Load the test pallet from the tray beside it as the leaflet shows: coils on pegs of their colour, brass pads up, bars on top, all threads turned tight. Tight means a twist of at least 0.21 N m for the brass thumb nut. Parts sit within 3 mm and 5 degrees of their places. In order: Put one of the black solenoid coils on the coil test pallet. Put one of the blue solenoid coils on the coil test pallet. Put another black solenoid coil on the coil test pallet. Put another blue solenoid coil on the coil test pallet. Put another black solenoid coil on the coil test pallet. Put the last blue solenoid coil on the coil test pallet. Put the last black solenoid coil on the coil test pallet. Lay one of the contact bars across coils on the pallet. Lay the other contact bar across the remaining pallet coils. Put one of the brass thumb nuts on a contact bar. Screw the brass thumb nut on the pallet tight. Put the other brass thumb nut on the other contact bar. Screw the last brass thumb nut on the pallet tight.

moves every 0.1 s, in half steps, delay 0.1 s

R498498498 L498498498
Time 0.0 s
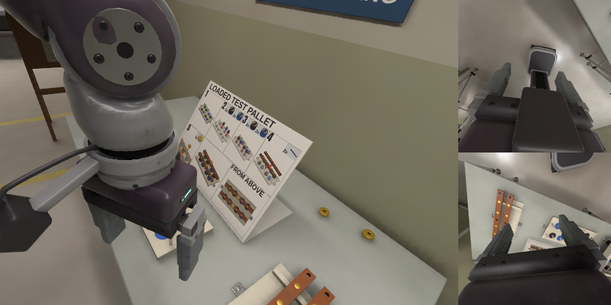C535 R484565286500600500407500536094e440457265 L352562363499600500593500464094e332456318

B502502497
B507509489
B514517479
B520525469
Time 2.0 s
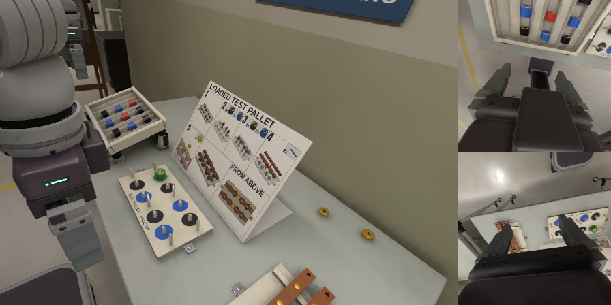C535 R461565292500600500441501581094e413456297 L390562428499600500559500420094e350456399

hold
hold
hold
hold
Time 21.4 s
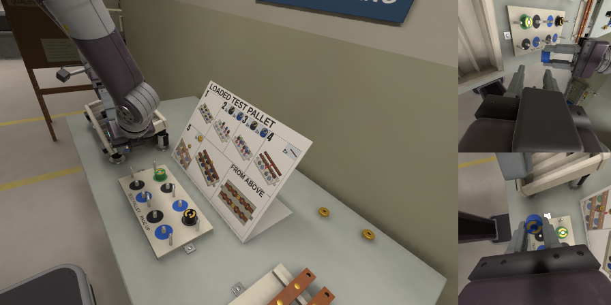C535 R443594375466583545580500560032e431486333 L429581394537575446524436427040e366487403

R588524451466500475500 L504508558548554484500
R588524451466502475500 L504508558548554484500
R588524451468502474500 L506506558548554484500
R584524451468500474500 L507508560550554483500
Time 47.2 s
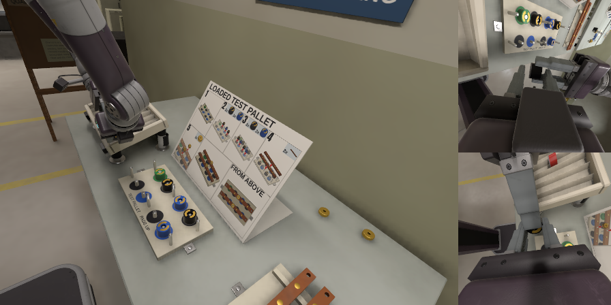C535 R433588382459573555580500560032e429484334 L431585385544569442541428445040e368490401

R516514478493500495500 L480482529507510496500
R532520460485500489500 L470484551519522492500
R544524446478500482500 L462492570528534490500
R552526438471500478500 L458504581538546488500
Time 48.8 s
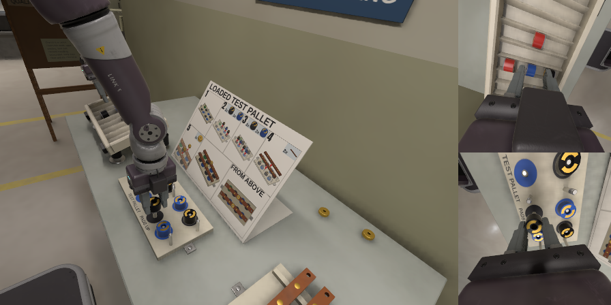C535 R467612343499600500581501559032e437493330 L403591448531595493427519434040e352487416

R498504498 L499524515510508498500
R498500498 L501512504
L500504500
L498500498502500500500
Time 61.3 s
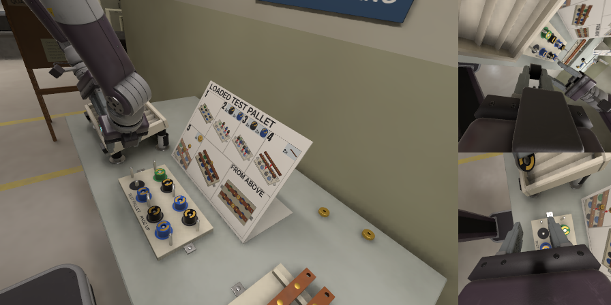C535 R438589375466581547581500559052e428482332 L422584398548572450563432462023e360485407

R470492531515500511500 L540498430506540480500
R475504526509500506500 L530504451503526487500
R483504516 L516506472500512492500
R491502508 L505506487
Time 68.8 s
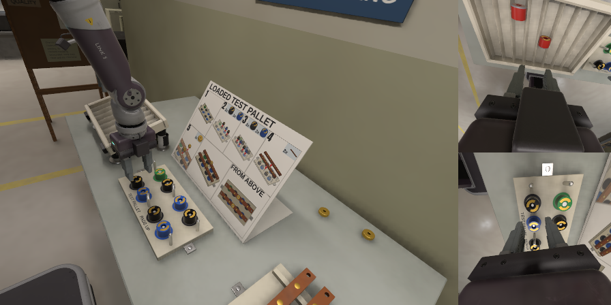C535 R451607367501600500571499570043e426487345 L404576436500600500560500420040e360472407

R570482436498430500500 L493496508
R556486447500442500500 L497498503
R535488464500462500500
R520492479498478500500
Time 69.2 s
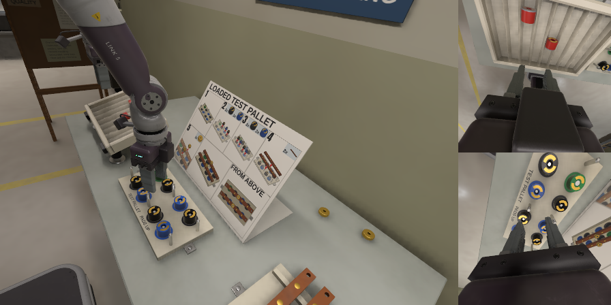C535 R467602352500600501523499597043e433486334 L401575440500600500560500420040e359472408

R508496490498490498500
hold
L498498498
R498498500500500500500
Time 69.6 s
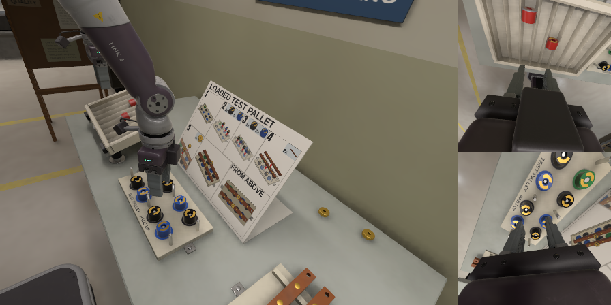C535 R470601349500600500512500599043e434486332 L401576440500600500560501420040e359472408

hold
hold
B501495500
B502483500
B504470500
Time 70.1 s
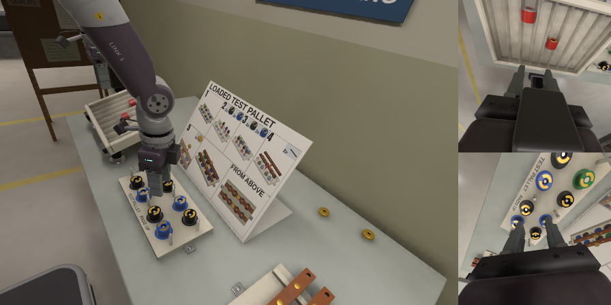C535 R470601349500600500512500599043e435486332 L401576440500600500560501420040e360472408

B506458501
B508448501
B508442500
B508440500
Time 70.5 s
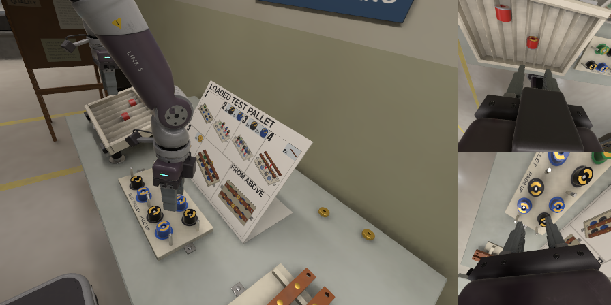C535 R482601337500600500512500599043e447486319 L413576427500600500560500420040e372472395

B508442501
B508446501
B507454500
B505465500
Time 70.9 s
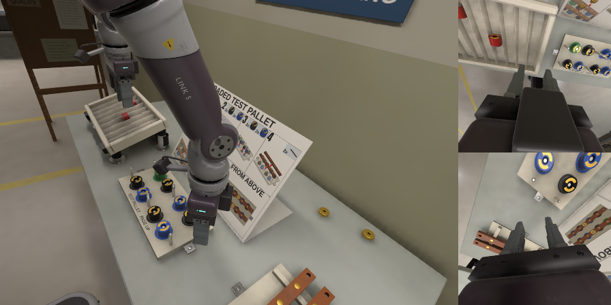C535 R501601318500600500512500599043e465486301 L431575409499600501560501420040e389472377

B503477500
B501490500
hold
hold
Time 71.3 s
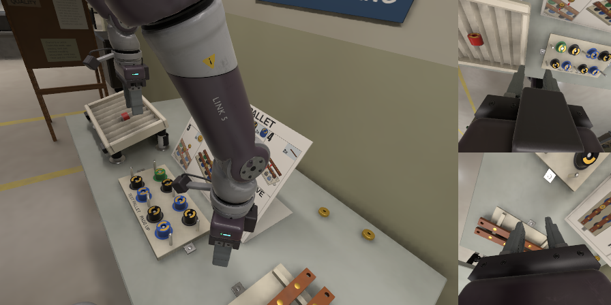C535 R509601310500600500512500599043e472485294 L439575401499600501560501420040e397472370

hold
hold
hold
hold
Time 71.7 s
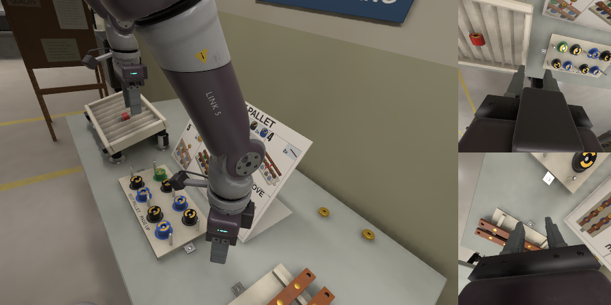C535 R508601311500600500512500599043e472486294 L438576402500600500560500420040e397472369

hold
hold
R512504487500486500500
R533512471500468500500
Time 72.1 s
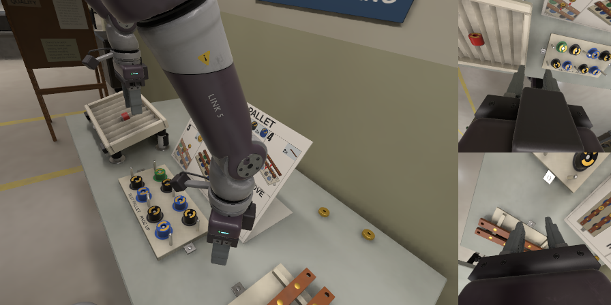C535 R508601311500600500512500599043e472486294 L438576401500600500560501420040e397472369

R557522449500446500500
R574530433500428500500
R574536433502428500500
R563538441502438498500
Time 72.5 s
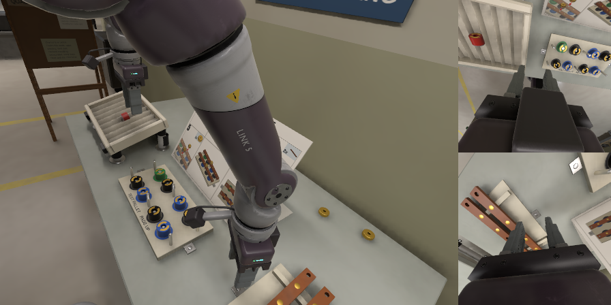C535 R517605303500600500481500598043e479493287 L438576401500600500560501420040e397472369

R546534457499454496500
R529530471500468498500
R516518486500484498500
R505508495500494498500
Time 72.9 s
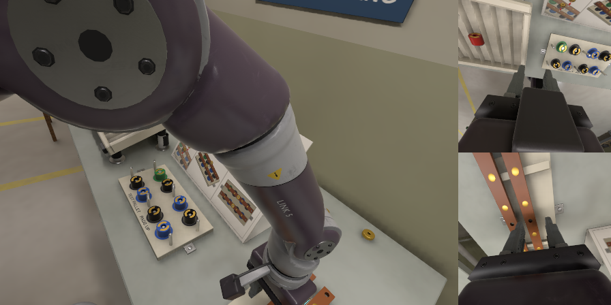C535 R530614291499600501441499581043e485504280 L439575401500600500560501420040e397472369

hold
hold
R496498501
hold
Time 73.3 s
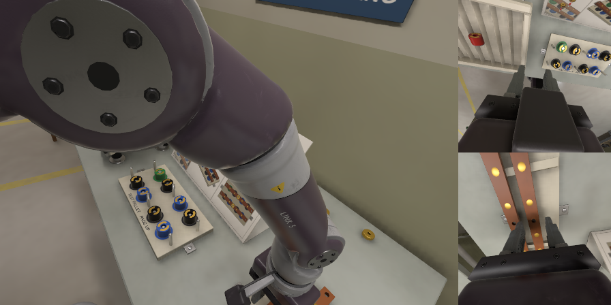C535 R531615290500600500439500579043e486506280 L439576401500600500560501420040e397472369

hold
R498500498500500500492
R498504498
R498510498
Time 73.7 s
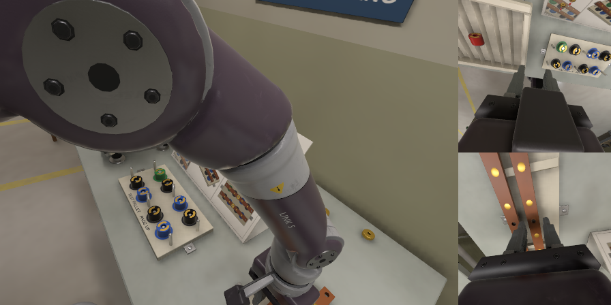C535 R531616290500600500439500579034e486506280 L439576401499600500560501420040e397472369

R498514498
R497520497498500498500
R498522498
R498520500
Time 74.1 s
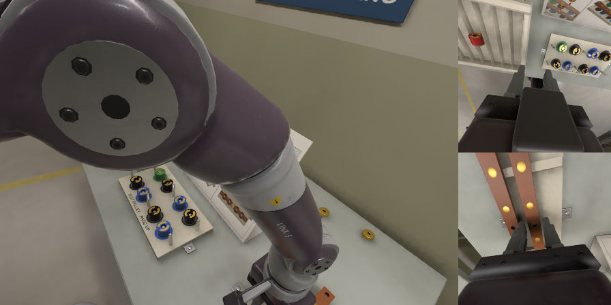C535 R531619290500600500439500579035e486509280 L439576401500600500560501420040e397472369

R498516500
hold
hold
hold
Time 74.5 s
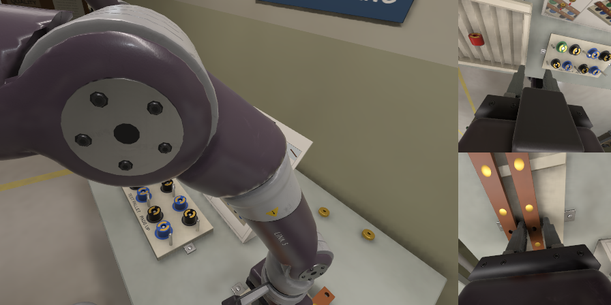C535 R531623290500600499439501579035e487512280 L439576401499600500560501420040e397472369

R496498499
hold
R498498500500500500465
hold
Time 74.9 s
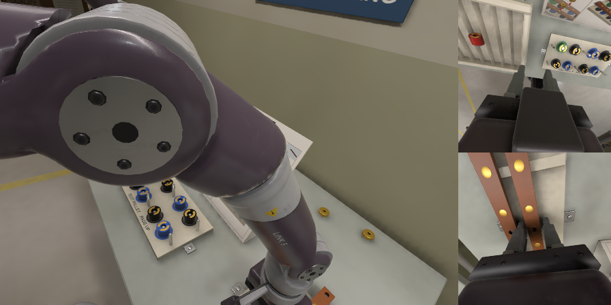C535 R531623290500600499439501579035e487512280 L439576401500600500560501420040e397472369

hold
hold
R498496498
R498488498
R496476501500502500500
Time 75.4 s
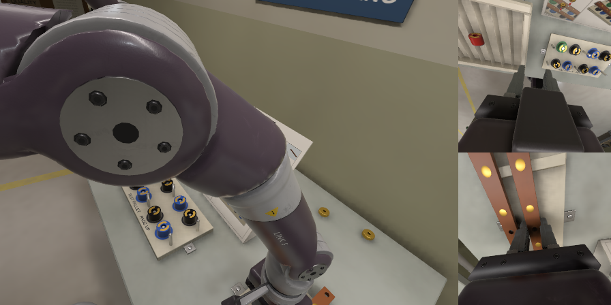C535 R531623290500600499439501579026e487512280 L439576401499600500560501420040e397472369

R491460508500506500500
R482452520500512500500
R464452542500526500500
R446458565500540500500
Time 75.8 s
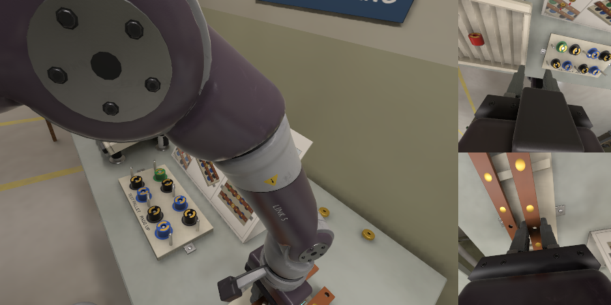C535 R529615293501600500445501584026e485505281 L439576401499600500560501420040e397472369

R435466579500548502500
R431470586500552502500
R427476589500556502500
R427482589502556502500
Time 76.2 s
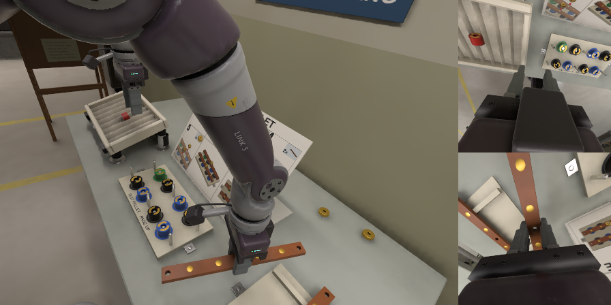C535 R515608311501600499480501598026e478495292 L439576401499600500560501420040e397472369

R426488592502556500500
R426494592500556500500
R426496592500556502500
R427498591502556502500
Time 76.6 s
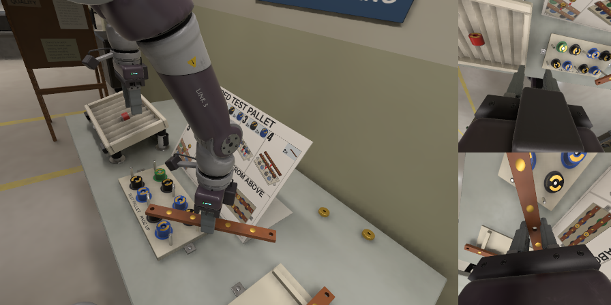C535 R502606328501600499517501598026e468491305 L438576401499600500560501420040e397472369

R427500591502556500500
R429500589502556500500
R432500584502552500500
R438502575502546502500
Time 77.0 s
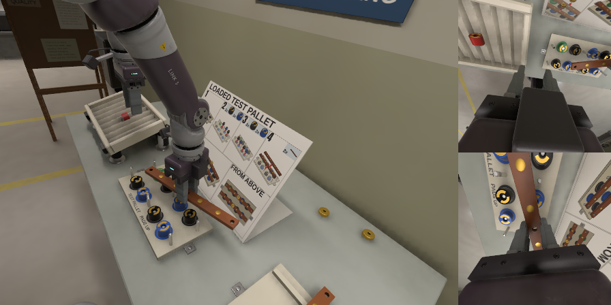C535 R486606349500600499557500582026e458493317 L438576401499600500560501420040e397472369

R451508559502538502500
R465510544502528500500
R479510527502516500500
R490508510502508500500
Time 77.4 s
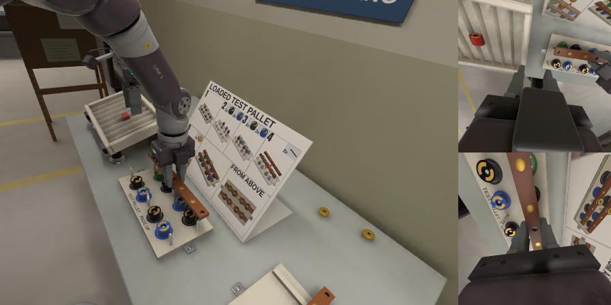C535 R475608363500600500579500561026e451497325 L438576401500600500560501420040e397472369

R496504501
R498500498
hold
hold
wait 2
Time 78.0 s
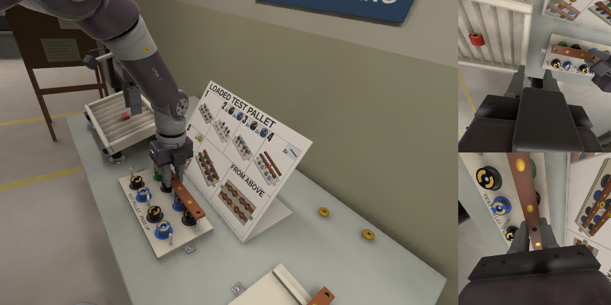C535 R474609364500600501580499559026e450498326 L438576401500600500560501420040e397472369

hold
hold
R500498498
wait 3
R499500496
R499504496
R499506496
R500508498
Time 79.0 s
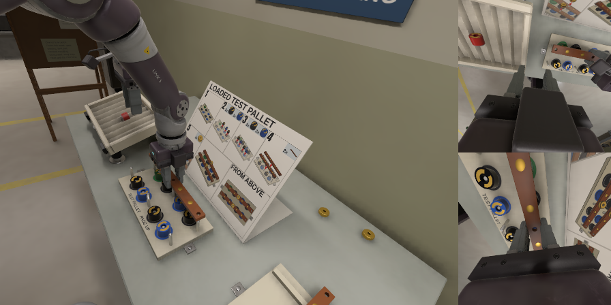C535 R474610364500600501580499559026e450499326 L438576401500600500560501420040e397472369

R500508498
R498508498
R498508498
R500510498
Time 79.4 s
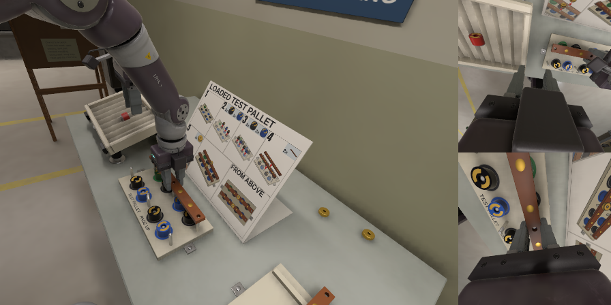C535 R474613364500600501580499559026e450501326 L438576401500600500560501420040e397472369

R499510496
R499508496
R500508498
R500508498
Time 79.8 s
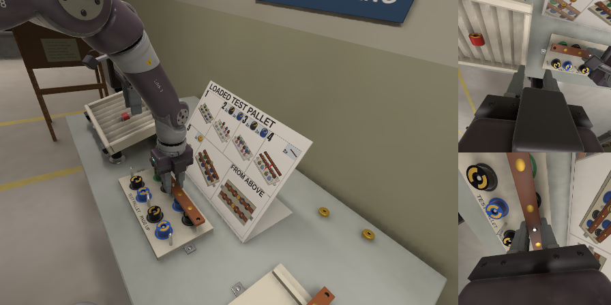C535 R474615364500600501580499559026e451503327 L438576401500600500560501420040e397472369

R500508498
R500508498
R500508498
R500504498
